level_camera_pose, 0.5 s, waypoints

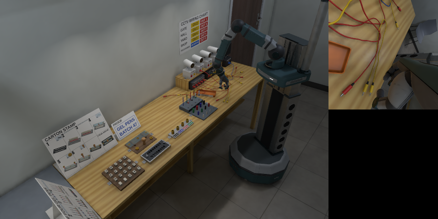R 450 1144 1801, -10 83 -55, 83 38 41, 15, tips 17 26 106, 17 68 107, 6 44 74. Base. Camera 1243, -4 59 81, 100 6 0
R612786700490583445583538541015t500500500i500500500m500500500 B500500500

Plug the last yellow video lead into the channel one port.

R619790689496598479600504503015t501500500i499501500m500500499
